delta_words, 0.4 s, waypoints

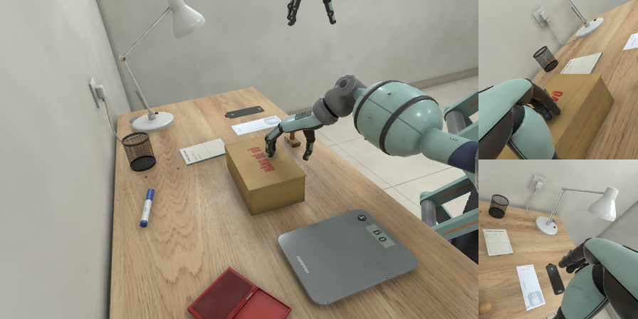R 191 137 915, 0 100 0, -90 0 44, 96, tips 15 -12 123, 21 106 124, 4 106 125, -13 107 122. L 92 413 666, -18 98 5, 94 19 -28, 72, tips 15 -3 124, 21 -90 125, 4 -91 124, -12 -91 122. Camera 497, -5 53 84, 100 10 0

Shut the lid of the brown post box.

R left 1 L right 3 up 27 away 17 cw 5 tipright 1t500500500m500501501r500500500
